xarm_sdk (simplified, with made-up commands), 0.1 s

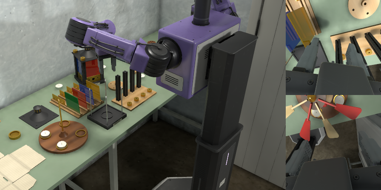R 330 -430 270, 0 0 -100, 0 -100 0, 94. L 479 112 160, -1 1 -100, -38 -93 0, 55. Base. Camera -627 1095 986, 55 -62 -55, -74 -67 2
right.set_servo_cartesian([330.1, -430.1, 269.8, 179.9, 0.0, 0.0])
right.set_gripper_position(850)
left.set_servo_cartesian([479.0, 112.0, 160.5, -179.9, 0.8, -22.1])
left.set_gripper_position(496)
base.move(0.0, 0.0, 0.0)

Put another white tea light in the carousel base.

right.set_servo_cartesian([329.9, -430.0, 269.9, 180.0, 0.0, 0.0])
left.set_servo_cartesian([483.4, 32.1, 133.3, -180.0, 0.3, -21.4])
